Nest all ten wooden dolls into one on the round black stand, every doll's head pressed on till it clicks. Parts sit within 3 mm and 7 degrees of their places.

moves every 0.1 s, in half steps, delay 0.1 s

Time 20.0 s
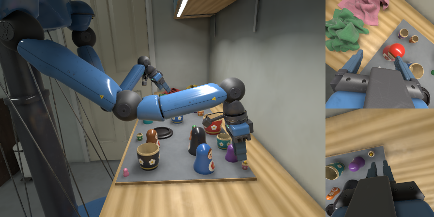C518 R557592386518598499496500400021e468545390 L499570556551581528548500412094e416574510

R392504431498524494500
R388506439498528494500
R383506451498532494500
R378506464496536494507
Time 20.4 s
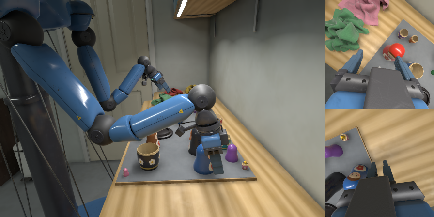C518 R531593370523597495477500403021e441565386 L499570556551581528548500412094e416574510

R375506482497538492500
R374506500497538492500
R375504518496534494500
R379504537496530496500
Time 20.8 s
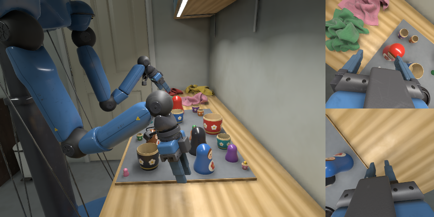C518 R504594367526595486451500413028e415575391 L499570556551581528548500412094e416574510

R385506551496526496500
R388508559496520498500
R396508566498514498500
R408508564500508500500
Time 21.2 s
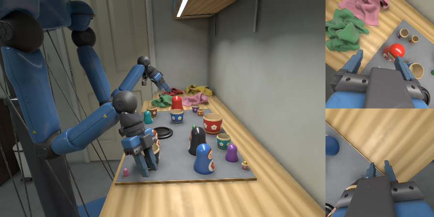C518 R479595379526594479437500422028e389575394 L499570556551581528548500412094e416574510

R424510555500504500500
R441510544
R460508532
R477506521
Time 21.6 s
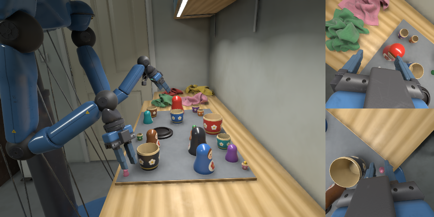C518 R465596389527594477435500424028e377573391 L499570556551581528548500412094e416574510

R487504511
hold
R500500502
R500500502
